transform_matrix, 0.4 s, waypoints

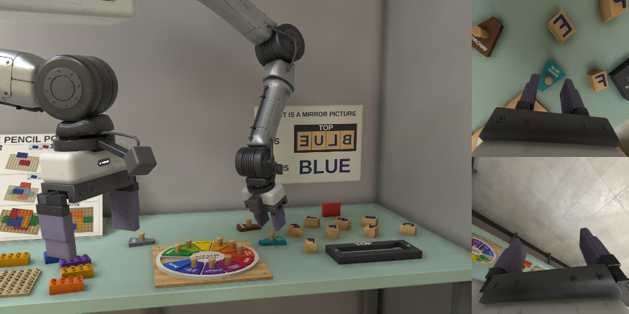R 550 -104 233, 2 6 -100, 45 -89 -5, 94. L 143 466 60, -11 37 -92, 96 29 0, 40. Base. Camera 1134 -282 413, -83 54 -15, 54 84 -1
right matrix: 0.891 0.454 0.021 0.550 0.452 -0.890 0.062 -0.104 0.046 -0.046 -0.998 0.233; gripper: 0.094
left matrix: -0.271 0.956 -0.110 0.143 0.883 0.293 0.367 0.466 0.383 0.002 -0.924 0.060; gripper: 0.040
base: 0.000 0.000 0.000

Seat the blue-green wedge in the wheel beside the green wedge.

left matrix: -0.277 0.954 -0.113 0.140 0.881 0.299 0.366 0.470 0.383 0.002 -0.924 0.036; gripper: 0.027
